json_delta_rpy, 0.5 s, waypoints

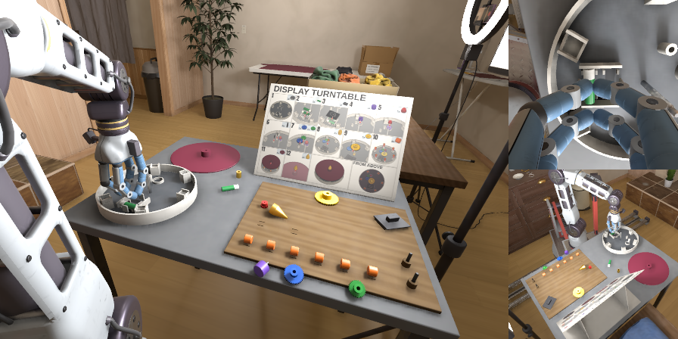R 514 212 822, 1 0 -100, 97 26 1, 0, tips 18 -7 146, 18 7 146, -18 6 147, -18 -7 147. Base. Camera 246 -306 1168, 75 47 -48, 55 -83 5

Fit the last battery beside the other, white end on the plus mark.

{"arm": {"position": {"x": 95.6, "y": -58.5, "z": 25.0}, "rotation": {"roll": -0.4, "pitch": 0.2, "yaw": 16.9}, "grip": 0.18, "thumb": {"thumb_x": 0.0, "thumb_y": -11.3, "thumb_z": -0.1}, "index": {"index_x": 0.0, "index_y": 12.0, "index_z": 0.0}, "middle": {"middle_x": 0.0, "middle_y": 13.0, "middle_z": 0.0}, "ring": {"ring_x": 0.0, "ring_y": -11.2, "ring_z": -0.7}}, "base": {"forward": 0.0, "left": -0.2, "turn_left": 0.0}}
